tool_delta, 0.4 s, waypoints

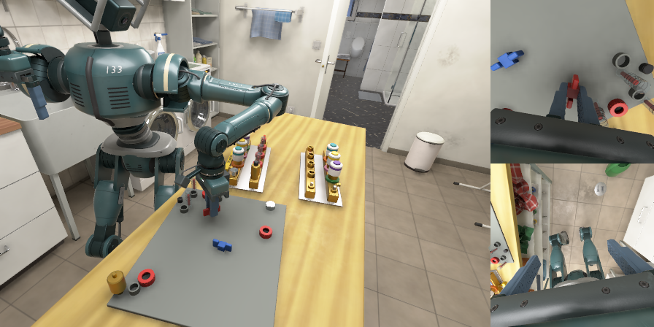R -508 231 550, 0 100 0, -100 0 5, 110. L -64 479 527, 0 100 -1, -51 0 86, 17. Base. Camera 1383, 3 52 85, 100 -6 0

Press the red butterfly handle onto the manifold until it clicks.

L443492460500500481483 B500500500
